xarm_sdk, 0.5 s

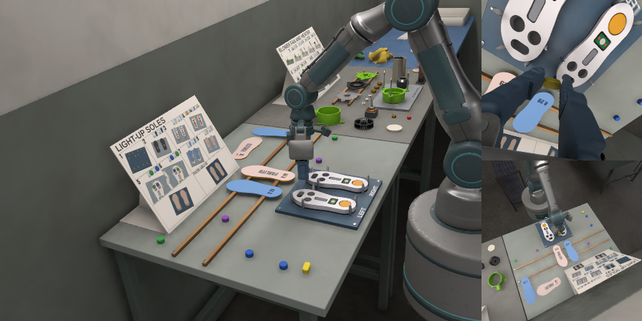R 464 128 884, -5 10 -99, -55 82 11, 31. Base. Camera -283 1122 1594, 63 -62 -46, -73 -67 -10
arm.set_servo_cartesian([464.1, 128.5, 884.0, 173.5, 0.7, -146.2])
arm.set_gripper_position(289)
base.move(0.0, 0.0, 0.0)

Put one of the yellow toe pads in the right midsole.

arm.set_servo_cartesian([472.4, 53.5, 865.5, 173.9, 0.3, -166.1])
arm.set_gripper_position(253)
base.move(0.1, -0.1, 0.0)
